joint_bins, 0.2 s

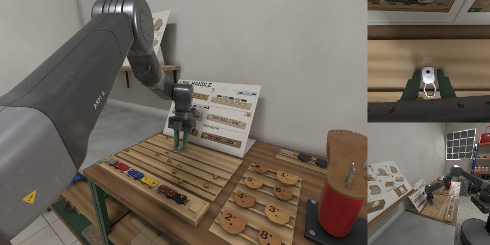R joints 2 69 46 3 73 19, 716 -80 21, -13 6 -99, -38 -93 -1, 30. Torso joints 461. Base. Camera 42 -203 381, 93 15 -35, 15 -99 -1

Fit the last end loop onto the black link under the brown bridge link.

128 128 128 129 127 126 30 128 128 128 128
